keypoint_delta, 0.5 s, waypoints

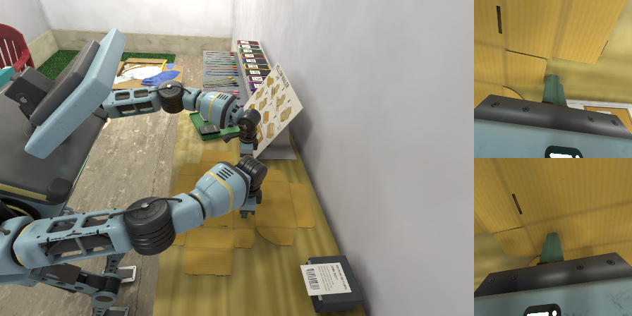R 79 717 488, -1 100 -4, 1 4 100, 0. L 83 717 754, 0 100 3, 1 -3 100, 0. Base. Camera 1582, 5 68 73, 100 -7 0

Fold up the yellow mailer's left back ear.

R500506500500500500500500500 L498504497500500505500501496 B500500500
